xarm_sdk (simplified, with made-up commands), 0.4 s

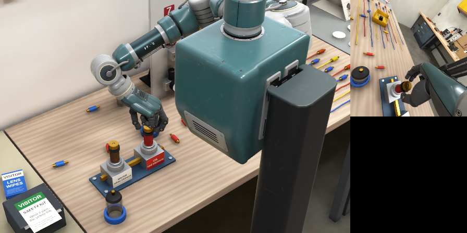R 408 -76 140, 0 0 -100, -77 -64 0, 39, tips 16 20 124, 24 73 125, 7 74 125, -10 40 65, -22 39 59. Base. Camera -480 708 1136, 55 -55 -63, -71 -71 1
arm.set_servo_cartesian([408.5, -75.8, 140.0, 180.0, 0.3, -50.6])
arm.set_gripper_position(345)
arm.move_thumb(15.5, 19.5, 124.3)
arm.move_index(23.8, 73.4, 125.3)
arm.move_middle(6.5, 73.6, 125.2)
arm.move_ring(-9.5, 39.8, 65.1)
arm.move_little(-21.7, 39.3, 59.4)
base.move(0.0, 0.0, 0.0)

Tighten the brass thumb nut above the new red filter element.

arm.set_servo_cartesian([407.3, -75.4, 141.1, 179.9, 0.4, 3.1])
arm.set_gripper_position(347)
arm.move_thumb(15.6, 19.6, 124.3)
arm.move_index(23.8, 73.3, 125.4)
arm.move_middle(6.5, 74.0, 125.3)
arm.move_ring(-9.5, 39.9, 65.6)
arm.move_little(-21.1, 39.0, 59.5)
base.move(0.0, -0.2, 0.0)
